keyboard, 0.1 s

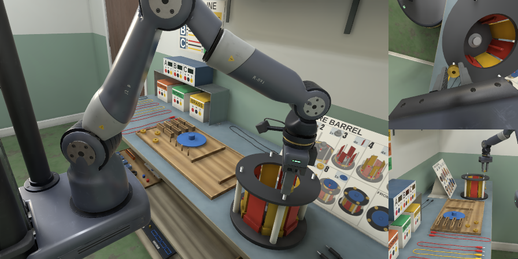R 243 388 483, 0 100 0, 32 0 95, 27. Base. Camera 605, 2 45 89, 100 -4 0

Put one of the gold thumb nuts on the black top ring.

> a1 f3 x27
